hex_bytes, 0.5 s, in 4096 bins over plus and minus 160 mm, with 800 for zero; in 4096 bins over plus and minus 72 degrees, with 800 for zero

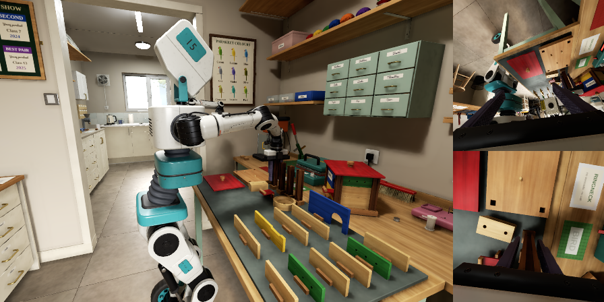R 276 385 1109, 0 100 0, 94 0 33, 46. L -43 146 1460, 5 68 -73, 100 0 7, 128. Base. Camera 1240, 0 20 98, 100 0 0

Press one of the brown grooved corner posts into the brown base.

8087FA80C800800800FF7800800800800800800000800800800
